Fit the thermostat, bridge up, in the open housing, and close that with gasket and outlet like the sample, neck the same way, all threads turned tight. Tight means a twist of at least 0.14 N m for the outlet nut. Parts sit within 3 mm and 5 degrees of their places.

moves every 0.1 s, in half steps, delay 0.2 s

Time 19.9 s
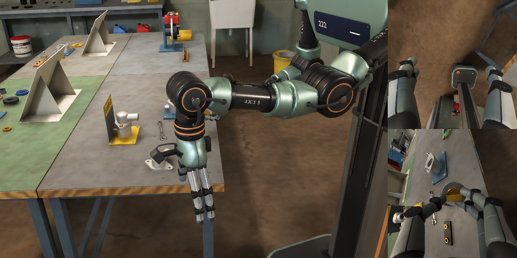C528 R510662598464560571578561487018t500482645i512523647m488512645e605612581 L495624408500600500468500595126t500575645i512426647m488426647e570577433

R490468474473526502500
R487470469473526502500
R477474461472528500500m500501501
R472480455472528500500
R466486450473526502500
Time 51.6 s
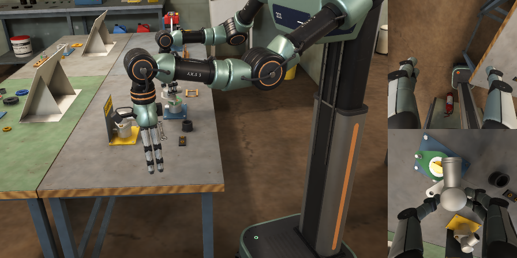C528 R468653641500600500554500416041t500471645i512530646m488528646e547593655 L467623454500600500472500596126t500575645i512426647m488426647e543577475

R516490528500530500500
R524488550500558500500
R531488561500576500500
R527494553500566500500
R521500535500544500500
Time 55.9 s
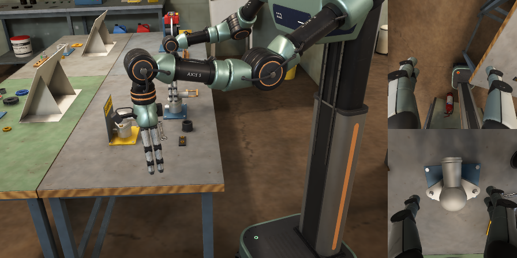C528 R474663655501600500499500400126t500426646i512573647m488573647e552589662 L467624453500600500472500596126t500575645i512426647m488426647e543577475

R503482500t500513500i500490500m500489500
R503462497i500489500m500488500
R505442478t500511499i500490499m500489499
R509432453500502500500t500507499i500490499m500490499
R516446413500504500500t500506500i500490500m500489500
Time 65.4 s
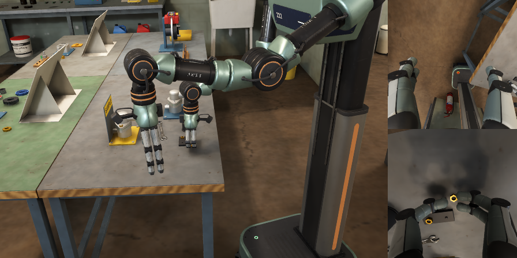C528 R494684570500600500489500401013t500484629i512514631m488514631e570612594 L467624453500600500472500596126t500575645i512426647m488426647e543577475

R502458501
R502476501
R502488501
hold
R502496501
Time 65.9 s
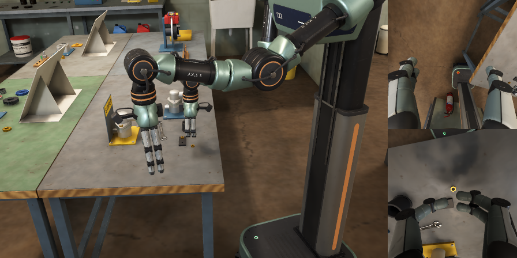C528 R494673570500600500489500401013t500484629i512514631m488514631e571612593 L467624453500600500472500596126t500575645i512426647m488426647e543577475

hold
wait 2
R502510501
R502524501
R502544501
R502558501
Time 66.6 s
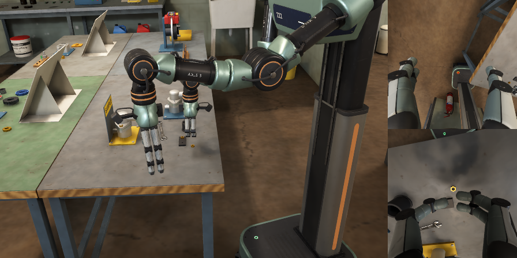C528 R494675570500600500489500401013t500484629i512514631m488514631e570612593 L467624453500600500472500596126t500575645i512426647m488426647e543577475

R502554501
R502540501
R502522501
R502514501
hold
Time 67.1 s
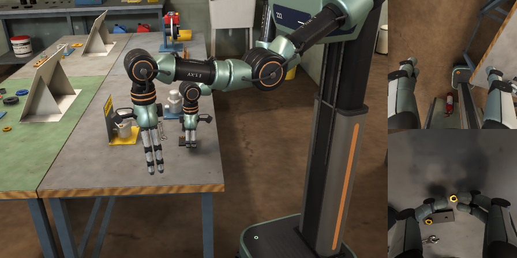C528 R494687570500600500489500401013t500484629i512514631m488514631e568612595 L467624453500600500472500596126t500575645i512426647m488426647e543577475

hold
hold
Rt500506500i500495500m500495500
hold
Ri500495500m500495500
Rt500504500i500495500m500495500
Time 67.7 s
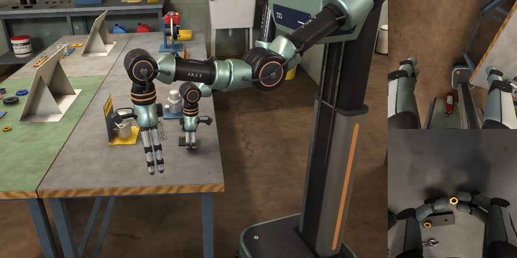C528 R494688570500600500489500401006t500488629i512511631m488511631e568612595 L467624453500600500472500596126t500575645i512426647m488426647e543577475

Rt500499500i500495500m500495500
Ri500499500m500497500
Rt500502498i500498498m500498498
Rt500506496i500497497m500498497
Rt500505497m500497497
Ri500496498
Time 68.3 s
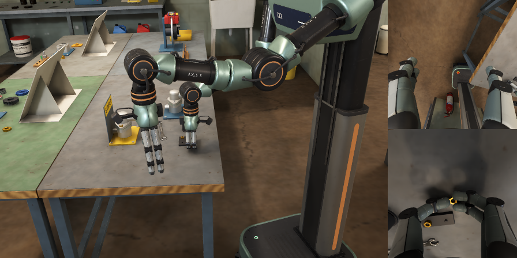C528 R494688570500600500489500401003t500488629i512508631m488508631e568612595 L467624453500600500472500596126t500575645i512426647m488426647e543577475

R503494500m500496498
R503488500
R502482501t500505498
R502478501
R502482501
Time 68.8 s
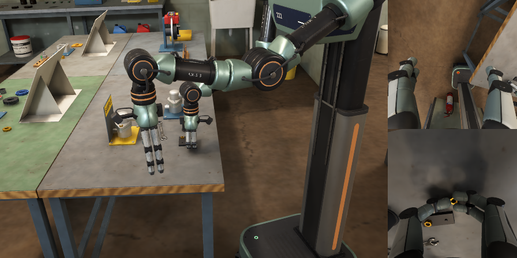C528 R494687570500600500489500401002t500489629i512508631m488508631e569612594 L467624453500600500472500596126t500575645i512426647m488426647e543577475

hold
Ri500495497m500495497
hold
hold
R500482503502502501500t500505497
R498462509502506501500
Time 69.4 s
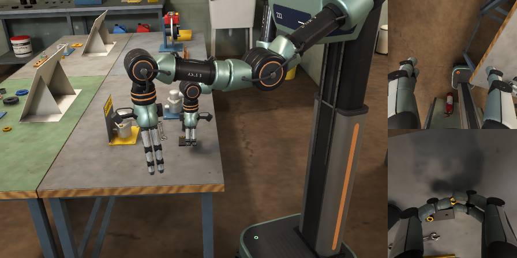C528 R494684570500600500489500401002t500489629i512509631m488508631e569612594 L467624453500600500472500596126t500575645i512426647m488426647e543577475

R495434529500526500500
R487418554498550499500t500506497
R479416583500564500500i500494497
R473422604500570500500
R469434619500574500500
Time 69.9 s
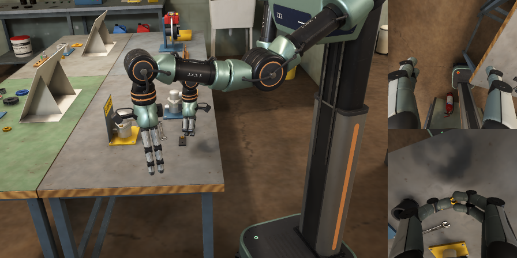C528 R491668580500600500460500408002t500490629i512509631m488508631e568613602 L468624453500600500472500596126t500575645i512426647m488426647e543577475

R467446625500574500500
R468458626498572499500
R466462629500574500500
R466472629500574500500
R468478626500570500500
